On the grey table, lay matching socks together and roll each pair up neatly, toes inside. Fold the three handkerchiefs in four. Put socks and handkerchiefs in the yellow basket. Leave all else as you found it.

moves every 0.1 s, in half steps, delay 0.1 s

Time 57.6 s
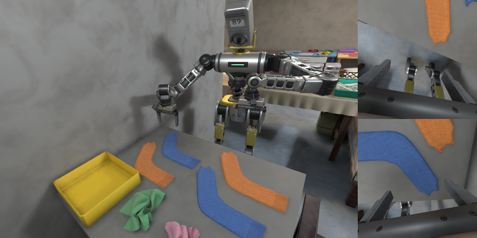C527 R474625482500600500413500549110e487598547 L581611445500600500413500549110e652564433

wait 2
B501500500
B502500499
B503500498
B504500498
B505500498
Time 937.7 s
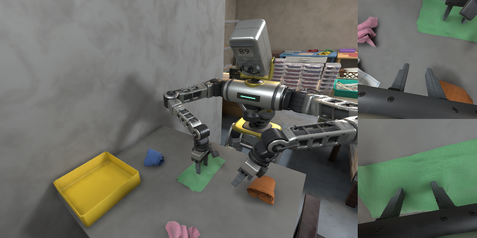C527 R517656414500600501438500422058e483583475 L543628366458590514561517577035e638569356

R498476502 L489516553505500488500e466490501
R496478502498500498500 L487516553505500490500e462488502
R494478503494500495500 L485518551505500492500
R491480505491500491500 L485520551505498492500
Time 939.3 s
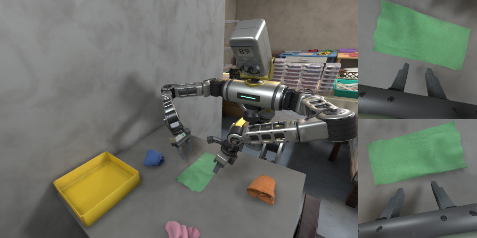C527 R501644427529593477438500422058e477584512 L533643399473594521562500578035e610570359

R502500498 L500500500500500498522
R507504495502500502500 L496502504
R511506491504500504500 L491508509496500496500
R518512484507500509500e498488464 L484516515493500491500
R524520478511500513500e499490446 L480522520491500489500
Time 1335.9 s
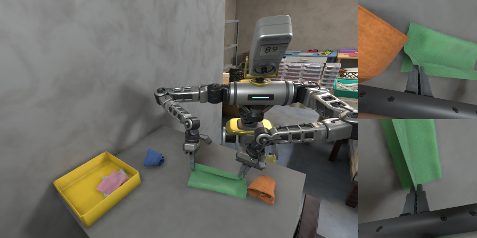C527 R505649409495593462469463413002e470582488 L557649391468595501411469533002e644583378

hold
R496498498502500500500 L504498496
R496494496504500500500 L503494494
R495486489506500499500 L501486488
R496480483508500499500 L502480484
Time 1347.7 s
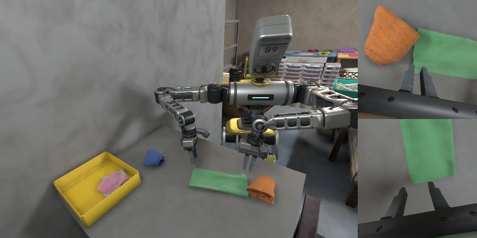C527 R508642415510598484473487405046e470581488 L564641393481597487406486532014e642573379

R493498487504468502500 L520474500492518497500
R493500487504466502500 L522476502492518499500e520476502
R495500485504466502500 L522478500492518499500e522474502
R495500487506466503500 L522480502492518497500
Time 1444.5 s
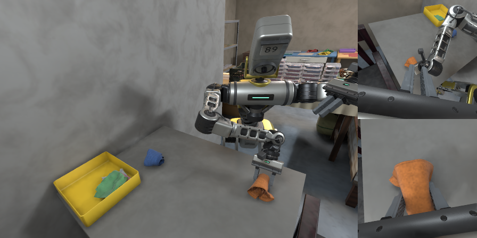C527 R574653377470587460420500560045e522584405 L613572382424564488484500599014e715567414

hold
R500500500500500500497
hold
R500500498500500500497
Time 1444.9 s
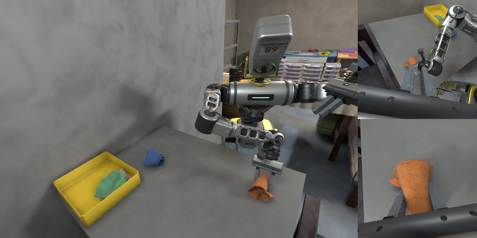C527 R574653377470587460420500560040e522584405 L613572382424564488484500599014e715567414

hold
R500500500500500500497
hold
R500500500500500500497
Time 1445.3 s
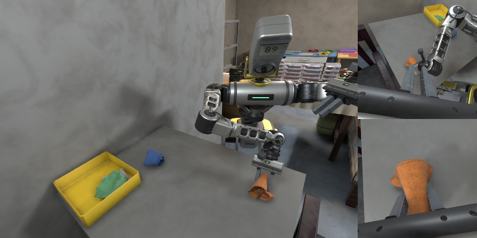C527 R574653377470587460420500560034e522584405 L613572382424564488484500599014e715567414

hold
R500502500500500500497
hold
hold
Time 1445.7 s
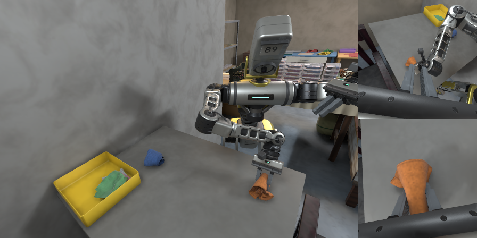C527 R574653377470587460420500560030e522584405 L613572382424564488484500599014e715567414

R500500500
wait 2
R500500500500500500497
hold
R500500500500500500497
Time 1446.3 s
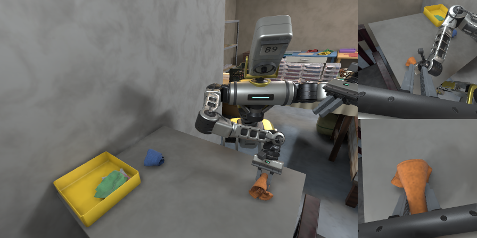C527 R574653377470587460420500560027e522584405 L613572382424564488484500599014e715567414

hold
R500502500500500500497
hold
R500502500500500500497
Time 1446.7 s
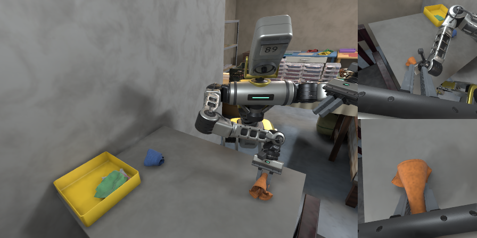C527 R574653377470587460420500560024e522584405 L613572382424564488484500599014e715567414

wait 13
R500500500
R500496500
R498492500
R498486500
R498478500
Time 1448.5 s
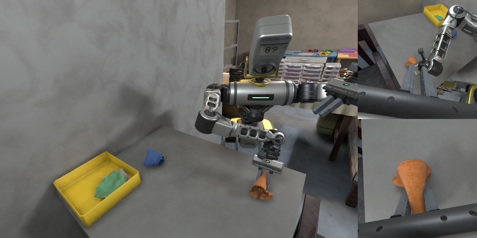C527 R574652377470587460420500560023e522584405 L613572382424564488484500599014e715567414

R498474500
R498474500500500498497
R498476498
R496476500
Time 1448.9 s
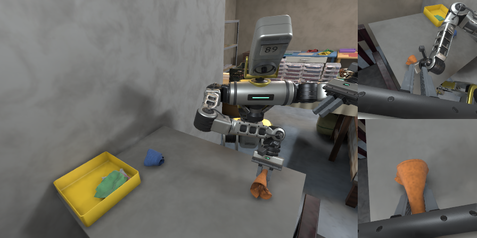C527 R574648377470587460420500559023e521581406 L613572382424564488484500599014e715567414

R496476500
R494476499
R494476497500502502500e496480502
R492476499e498478502
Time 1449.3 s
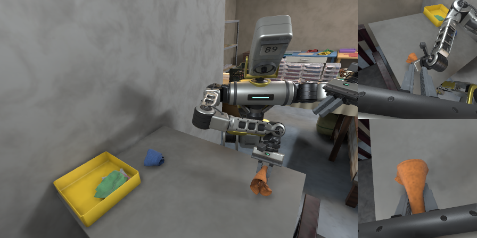C527 R573642377471587460420501559022e519578406 L613572382424564488484500599014e715567414

R492476497
R490476499
R492482499
R496490500500502498500
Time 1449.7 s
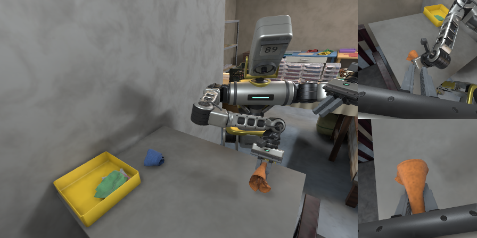C527 R571637377470587460420500560022e518575407 L613572382424564488484500599014e715567414

R498496500
hold
hold
R492496499
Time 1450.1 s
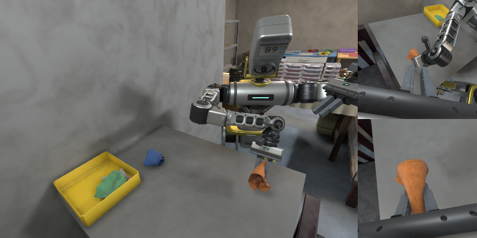C527 R571636377470587461421500561022e517574407 L613572382424564488484500599014e715568414

R482488500
R466476501
R450468501
R441464502500500502500
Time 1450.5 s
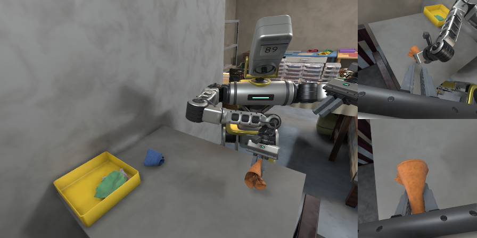C527 R565632377470587461421500561022e513572409 L613572382424564488484500599014e715568414

R441464502
R441466502500502500500
R441468502500502500500e450478539
R441470504
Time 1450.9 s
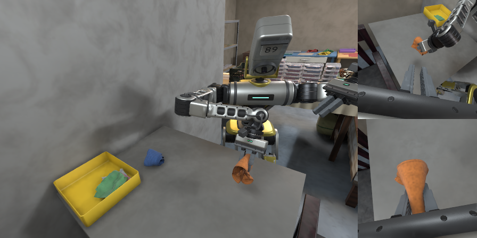C527 R554626377470587461421500561022e501569416 L613572382424564488484500599014e715568414

R441472504
R439474504
R439478504500502502500
R439484506
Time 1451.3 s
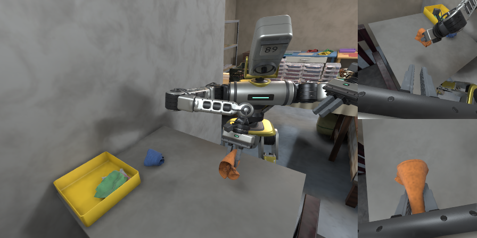C527 R540619378469587461421500561022e491566426 L613572382424564488484500599014e715567414

R439486506
R439488506
R439490506e465500553
R437490506e469502553
